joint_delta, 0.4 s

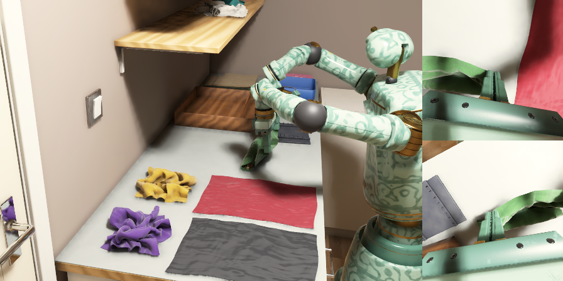R joints 128 21 -105 93 149 -101 108, 504 -69 113, -13 2 -99, 17 99 0, 2. L joints 120 24 -100 91 145 -109 89, 524 98 88, -14 1 -99, 17 99 -2, 2. Torso joints 192. Base. Camera 466 1579 740, 16 -91 -39, -98 -19 3

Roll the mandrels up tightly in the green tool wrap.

R459440494281570402404501 L479421492305552430427501 B500500500
